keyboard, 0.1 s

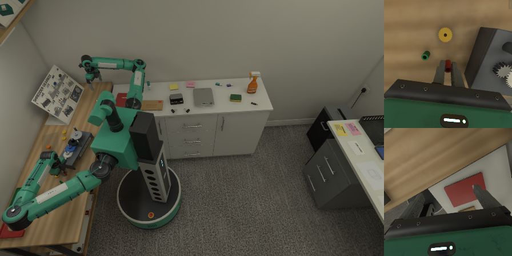R -751 1192 1362, 0 100 0, 28 0 96, 110. L -848 1368 685, 0 100 0, 19 0 98, 14. Base. Camera 1406, 0 79 61, 100 0 0

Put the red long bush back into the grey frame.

L> r22 x13
